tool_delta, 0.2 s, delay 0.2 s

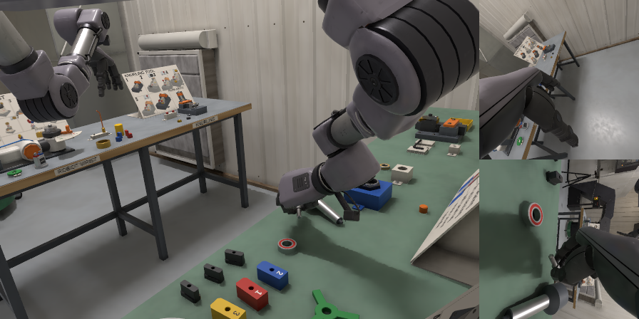R 101 410 725, 11 71 70, -99 6 9, 9, tips 15 33 124, 21 56 126, 5 58 125, -11 40 60, -27 38 54. L -421 161 1115, 0 100 0, -10 0 -100, 96, tips 15 12 123, 26 -105 124, 5 -106 125, -16 -106 122, -40 -102 103. Base. Camera 455, -3 36 93, 100 8 0

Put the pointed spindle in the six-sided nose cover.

R481488492505488469491t505536482i498480490m500482490r500501497l500501497 L500500500 B500500500
